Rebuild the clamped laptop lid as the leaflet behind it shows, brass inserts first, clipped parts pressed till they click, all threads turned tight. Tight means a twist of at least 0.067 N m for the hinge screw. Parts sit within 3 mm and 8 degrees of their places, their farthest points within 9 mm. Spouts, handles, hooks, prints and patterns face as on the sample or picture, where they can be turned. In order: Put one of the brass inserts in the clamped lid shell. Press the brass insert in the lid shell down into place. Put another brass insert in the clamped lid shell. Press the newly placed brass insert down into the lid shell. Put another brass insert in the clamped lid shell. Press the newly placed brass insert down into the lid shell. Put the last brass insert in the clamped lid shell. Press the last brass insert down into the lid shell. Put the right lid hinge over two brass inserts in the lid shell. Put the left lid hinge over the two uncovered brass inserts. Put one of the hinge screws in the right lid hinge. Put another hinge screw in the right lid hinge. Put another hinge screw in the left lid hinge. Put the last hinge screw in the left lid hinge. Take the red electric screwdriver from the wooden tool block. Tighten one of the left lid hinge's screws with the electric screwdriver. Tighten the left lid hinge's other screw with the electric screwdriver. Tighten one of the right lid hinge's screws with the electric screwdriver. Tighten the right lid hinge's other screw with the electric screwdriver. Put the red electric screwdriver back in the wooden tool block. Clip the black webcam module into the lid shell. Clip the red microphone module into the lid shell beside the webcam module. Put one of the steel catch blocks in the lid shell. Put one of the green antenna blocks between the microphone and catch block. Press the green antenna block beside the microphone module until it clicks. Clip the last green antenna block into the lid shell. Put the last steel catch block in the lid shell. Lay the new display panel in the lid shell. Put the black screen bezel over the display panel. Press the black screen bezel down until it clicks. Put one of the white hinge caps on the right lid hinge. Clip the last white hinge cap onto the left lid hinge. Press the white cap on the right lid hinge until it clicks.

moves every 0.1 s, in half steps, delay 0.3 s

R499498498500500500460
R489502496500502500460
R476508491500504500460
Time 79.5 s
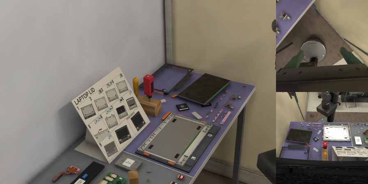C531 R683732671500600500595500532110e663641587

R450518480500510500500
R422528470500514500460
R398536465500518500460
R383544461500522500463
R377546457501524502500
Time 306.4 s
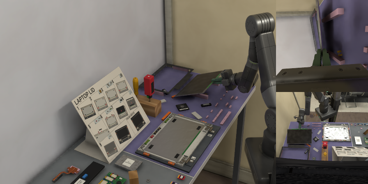C531 R593762703428536560528593477004e632654635

R457502405502496504500
R454502398502494504500
R454502398502494504500
R455502400502494504500
R455502400502494504500
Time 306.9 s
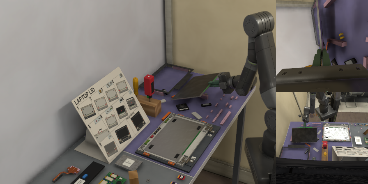C531 R584760683427535558527594478004e622651624

R455502400501494502500
R455500400502494504500
R457500399502494504500
R457502399
R457500399502494504500
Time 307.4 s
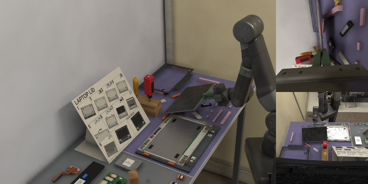C531 R571762656425536555529593479004e607650607

R455500400
R457500401502496504500
R457500401502496504500
R457498401
R458498403
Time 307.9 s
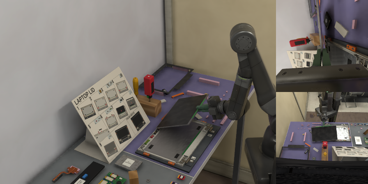C531 R559763629423535553529594480004e599650582

R459498404500496504500
R463500414
R472500436
R483498460
R493498483
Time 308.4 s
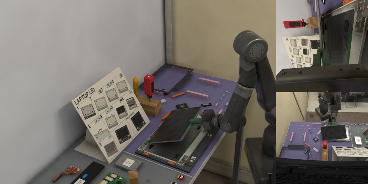C531 R547764602422535552529594481004e601650564

hold
hold
hold
R503496501
hold
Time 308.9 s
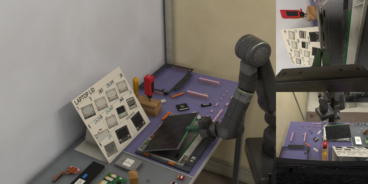C531 R544764594421534551529594482004e601650561

R503492501
R503488501499502503500
R503490503499504503500
R505494502502508504500
R505498502503508503500
R504498500505508502500
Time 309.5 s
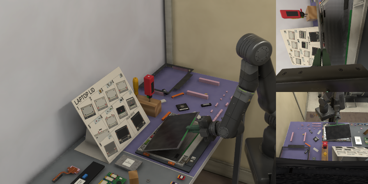C531 R544763594422535552529594481004e604649562

R503498503505508502500
R503496503503508503500
R505496502503508503500
R504496500505506502500
R503496501503504501500
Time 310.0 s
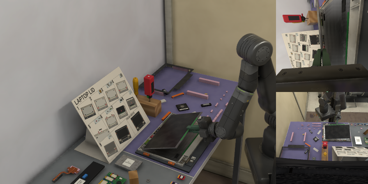C531 R545764595427535559529594480004e602650561

R503496501
R503496503502500504500
R503496501
R503498501
R504504500504500505500
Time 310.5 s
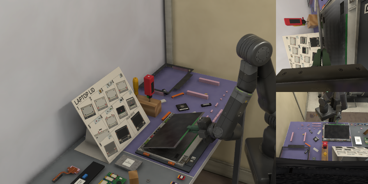C531 R545764595430535562529593480004e602650561

R507512497506500508500
R506518498506500508500
R502518499505498507500
R499512503505500507500
R499508503
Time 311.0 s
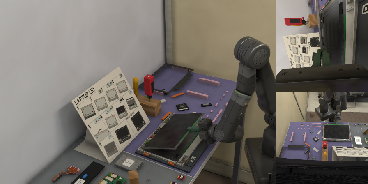C531 R546766594429532563527595482004e596654556

R500504504502500504500
hold
hold
R501498502
R501500502499500498514
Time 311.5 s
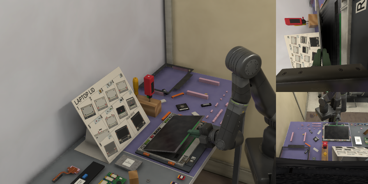C531 R546769594428528563524596484004e591658553

R499496503
R500494504497500497500
R498492505497500497500
R500492504498500494500
R499502503494498492500
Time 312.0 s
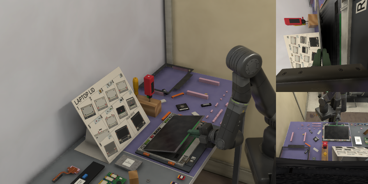C531 R545769595428530563526595483019e593657555

R501514502488494488500
R503524501483492481500
R503528501477492473500
R504530500472492466500
R508530499469490463500
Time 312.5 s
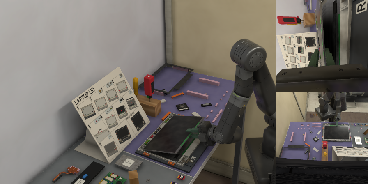C531 R545771594430543557536590477019e598652560

R512524497470492465500
R511516495473496468500
R508510494475496472500
R507506495478496475500
R505502496482498479500
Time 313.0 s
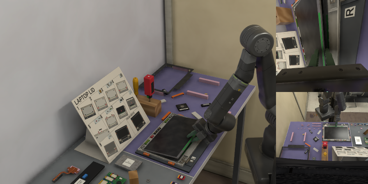C531 R548779594446575538563566459018e610645576

R505500496488500488500
R507498495
hold
hold
hold
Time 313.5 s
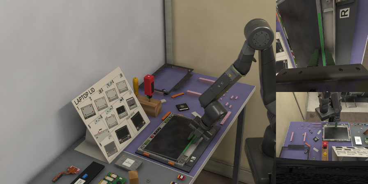C531 R549780592458587527572550452018e613644583

hold
hold
R503500503
R502500506
hold
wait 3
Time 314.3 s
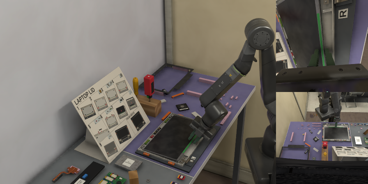C531 R549780593458587527572550452018e613644583

R500498500
R498498501
R498500501
R498500501
R497498499
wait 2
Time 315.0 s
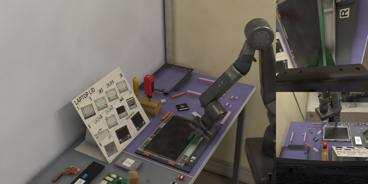C531 R548780592458587527572550452018e613644584

R503500501
R504502500
R506502499
hold
R504500498
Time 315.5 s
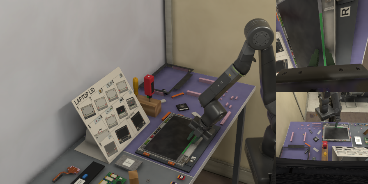C531 R548780592458587527572550452018e613644583

hold
R503498501
hold
R503498501
R504490500503500503500
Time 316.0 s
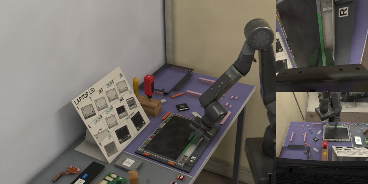C531 R548780592458587527572550452018e613644583

R506480499506500508531
R506480499512500517500
R506482504517500525500
R502484506519500529500
R503480516516500528500
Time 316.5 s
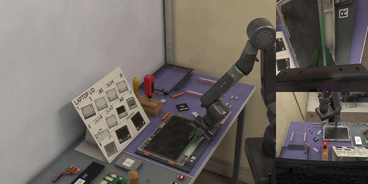C531 R549777592453582531569557455018e616643581

R508476534515500524500
R518472558512500517500
R527472582
R534470605
R537466617
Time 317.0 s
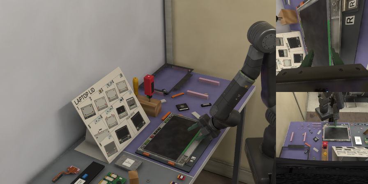C531 R552771601436565541554576465049e616643575

R539464622
R539464622
R535468611
R529474594
R527478582
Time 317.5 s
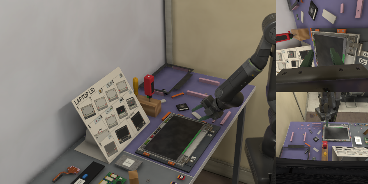C531 R560763629436565541554576465049e632639585

R525480579
R525480579501502502500
R523480575
R519484559
R514488542
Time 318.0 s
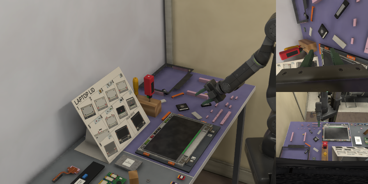C531 R567756652436565541554576465049e634639589

R508494523
hold
hold
hold
hold
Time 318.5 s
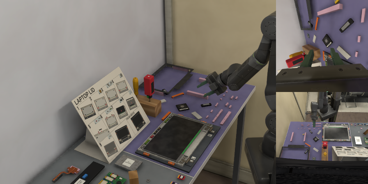C531 R570754661436564542554577465049e633640594

hold
R499498503499500498500
R497500512500502496500
R494502527502504495500
R491506541502504490500
R487508556502506488500
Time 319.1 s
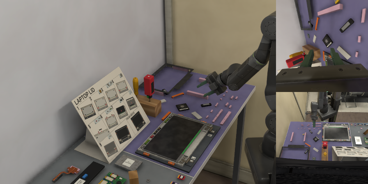C531 R570754662436565542554576465049e633640594

R483508568502508484500
R482510580500510480500
R482512586499510478500
R482512590497510477500
R483512592496510476500
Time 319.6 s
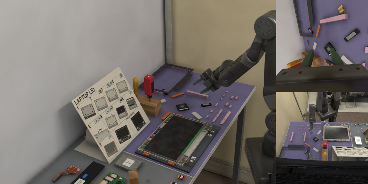C531 R566756676447571546561570463049e625643602

R482514590494510476500
R484518590490510476500
R483520583487508475500
R482520575485506476500
R485520565482506479500
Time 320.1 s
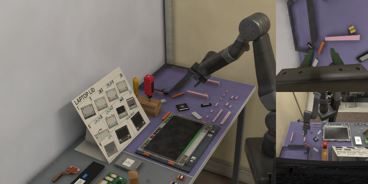C531 R561760700468582547571554454049e613651617

R485520556481504482500
R486520548480500483500
R484518539478498483500
R486516532477496486500
R489516524478496490500
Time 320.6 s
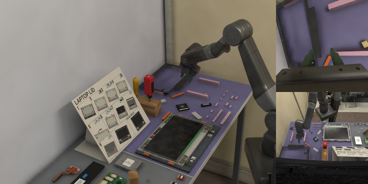C531 R555767720489595531577527443049e601665633

R490514517479496492500
R492510512480494493500
R493506509483494496500
R496504506486494497500
R497504503488494498500
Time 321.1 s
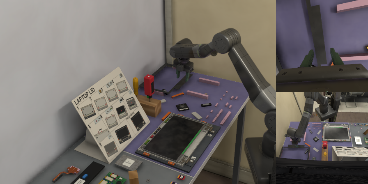C531 R552771727498599512581509442049e594679645

R498504501491496499500
R500500500495498498500
hold
hold
hold
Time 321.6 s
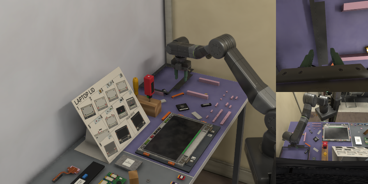C531 R551773729500600500584500446049e592686650

hold
R501498497
R500498496
hold
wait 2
R504506498
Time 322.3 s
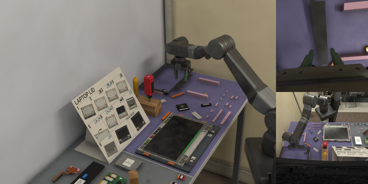C531 R550773728500600500584500446049e592686650

R504516498
R502520499501500502500
R500520500
R502518499
R501516497
hold
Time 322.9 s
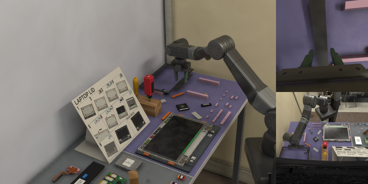C531 R551777729500600500584500446049e592688651

R501500497
R502498499500500500492
hold
hold
R503496497
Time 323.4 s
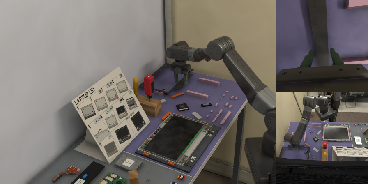C531 R550779729500600500584500446049e591689651

hold
R501498497500500500492
hold
R501498497500500500492
hold
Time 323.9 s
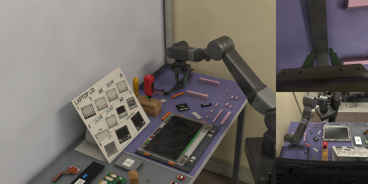C531 R551779729500600500584500446038e591688651

R502498499500500500492
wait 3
R503484497
R504468494
R511458480
R520462465
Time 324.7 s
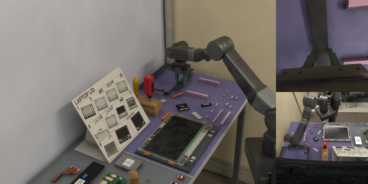C531 R551779729500600500584500446038e592688651

R530468448
R536478437
R538482431
R539482433
R539480433
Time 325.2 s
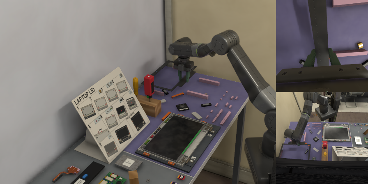C531 R556770718500600500584500446038e597675643

R538482431
R540482431
R540482431
R538482431
R538482431
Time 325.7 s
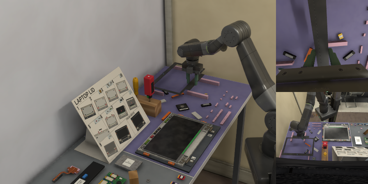C531 R566766700500600500584500446038e605660630

R537482428
R534484422
R528486412
R523490405
R512494397
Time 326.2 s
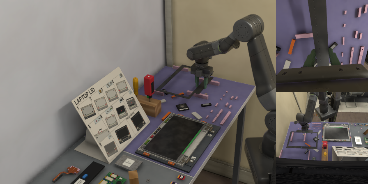C531 R576762681500600500584500446038e615650616

R503498390
R487504384
R473510381
R461516378
R453520374
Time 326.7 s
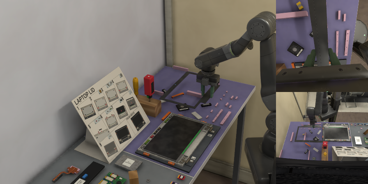C531 R577761653500600501584500446038e623642599

R446524375
R446524375
R446522375
R446522375
R446522379
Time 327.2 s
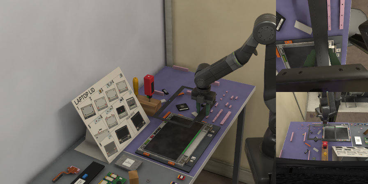C531 R564767619500600501584500446038e620642587

R449520385
R459518404
R470518430
R482520462
R491522484
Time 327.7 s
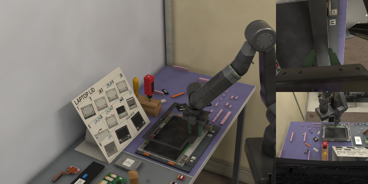C531 R551772588500600501584500446038e611644577

R497514497
hold
R503500501
hold
hold
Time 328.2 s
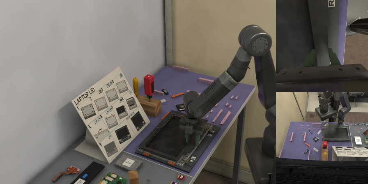C531 R549777583500600500584500446038e607646574

hold
R500500504
hold
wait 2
R501506502
R500514500
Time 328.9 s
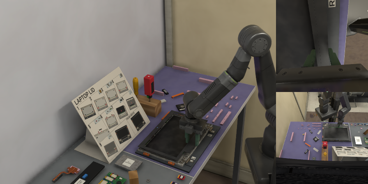C531 R548777583500600500584500446038e606646574

R500516500
R501512502
hold
hold
hold
R503500501500500500510
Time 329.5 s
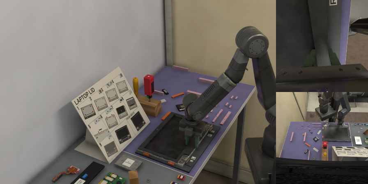C531 R548780583500600500584500446038e603648574

R503500501500500500508
hold
hold
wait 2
R500494500
R500482500
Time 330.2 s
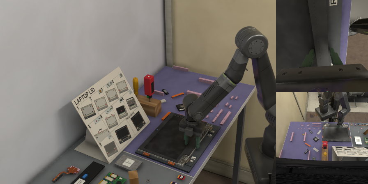C531 R548780583500600500584500446046e603648574

R495478498501490502500
R483480496501474502500
R470486491498460501540
R465494489498448501540
R462498488501444502540
R460500487501442502540
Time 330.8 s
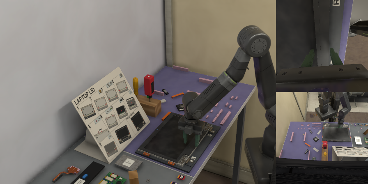C531 R545776583499600500590501457046e604647574

R460500487501442502539
R460500487501444502500
R462500488499446503500
R465500489499448503500
R473506492501460502500
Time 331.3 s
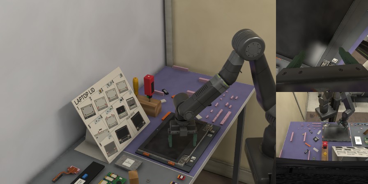C531 R533776578498600500599502514110e598651572

R485514496500478500500
R496518500
R501518502
R503516503
R503518501
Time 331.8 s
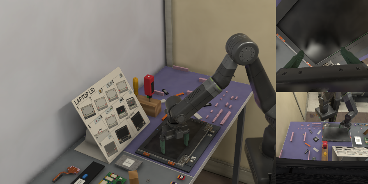C531 R527778576498600499591502542110e592654571

R503524501
R503530501499500503500
R503532501
hold
R503532501
